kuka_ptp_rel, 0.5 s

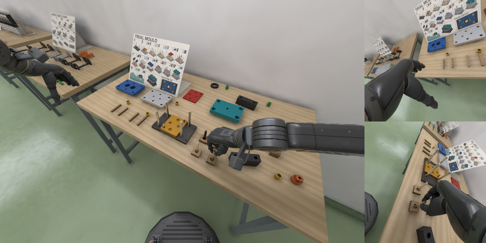R joints 92 60 -102 138 55 -54 45, 345 -122 75, 1 -1 -100, 72 70 0, 0, tips 15 39 124, 16 57 125, 6 44 69, -10 40 61, -21 40 55. L joints 88 72 -67 92 77 -75 19, 517 440 224, 0 0 -100, -100 -1 0, 96, tips 15 12 123, 21 -106 124, 4 -106 125, -13 -107 122, -28 -104 102. Torso joints 298. Base. Head 0 46. Camera 90 1 528, 67 0 -74, 0 -100 0

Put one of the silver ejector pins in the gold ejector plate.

R: PTP_REL {A1 3.60, A2 0.51, A3 2.23, A4 0.83, A5 5.97, A6 -1.91, A7 -1.47}
R: SET_thumb({thumb_x 0.8, thumb_y 1.0, thumb_z -0.1})
R: SET_middle({middle_x 0.1, middle_y 0.2, middle_z -5.5})
R: SET_ring({ring_x 0.1, ring_y 0.9, ring_z -3.5})
R: SET_little({little_x -0.9, little_y 1.5, little_z -3.3})
